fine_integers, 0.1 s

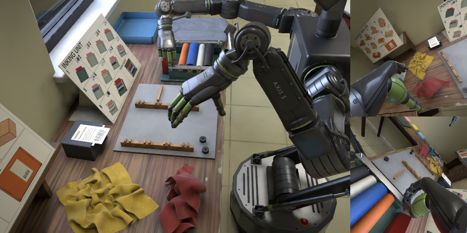R 574 -138 96, 1 0 -100, -25 97 0, 17, tips 16 29 124, 24 60 126, 6 61 125, -10 43 56, -22 41 51. L 400 448 329, 1 0 -100, -97 -25 -1, 96, tips 15 12 123, 21 -106 124, 4 -106 125, -13 -107 122, -28 -104 102. Base. Camera 347 999 829, 14 -72 -67, -99 -15 -5
57352,-13818,9578,-3971,31056,-1,1664,1556,2886,12397,2375,5999,12555,616,6101,12532,-1038,4311,5568,-2179,4146,5114,40047,44788,32893,-24801,19183,-53,9600,1505,1199,12308,2109,-10565,12424,398,-10619,12530,-1253,-10690,12154,-2814,-10437,10222,0,0,0

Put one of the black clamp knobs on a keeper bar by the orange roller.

57315,-13844,9370,-866,31334,22,199,1742,4627,11898,2143,4976,12236,598,5304,12228,-1062,4348,5537,-2128,4133,5179,40050,44763,32902,-24798,19180,-57,9600,1504,1199,12309,2109,-10565,12424,399,-10619,12530,-1253,-10690,12154,-2814,-10437,10222,-1,-1,0
